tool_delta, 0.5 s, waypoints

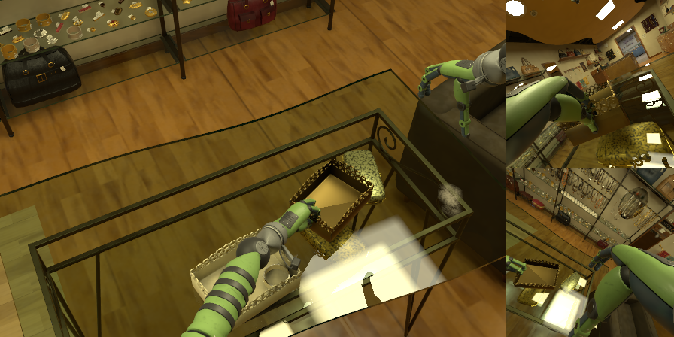R 407 898 887, 0 100 0, -45 0 89, 118, tips 15 -28 141, 23 110 144, 6 110 144. L 142 1266 852, 38 80 46, -47 60 -65, 3, tips 14 -31 146, 23 -49 144, 5 -50 145. Camera 1317, 0 78 63, 100 1 0

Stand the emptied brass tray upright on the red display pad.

R500500500 L500500500501500500515t501510500i500489499m500490499
